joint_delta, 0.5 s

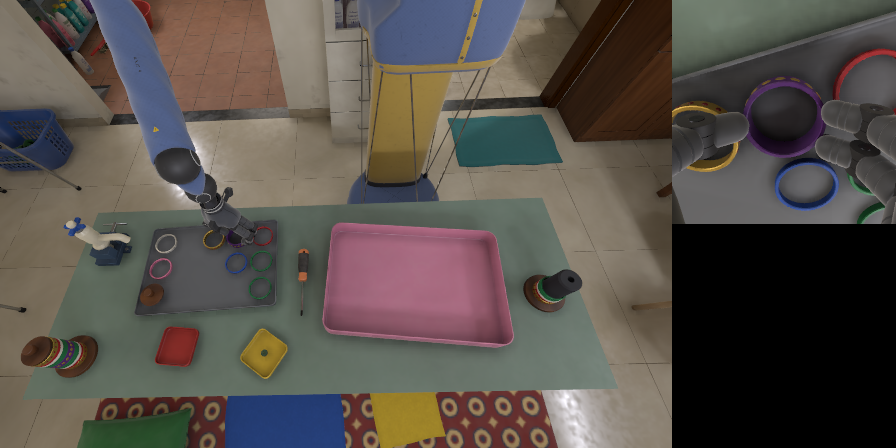R joints 97 79 -129 103 -57 -6 38, 549 -649 30, 1 1 -100, 28 96 2, 54, tips 0 -39 164, 15 38 166, -15 37 166. Torso joints 823. Base. Camera 997 -295 914, -48 -3 -88, 1 100 -4

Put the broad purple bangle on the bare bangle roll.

R532523563553403501536484t500504499i500497499m500497499 T498 B500500500
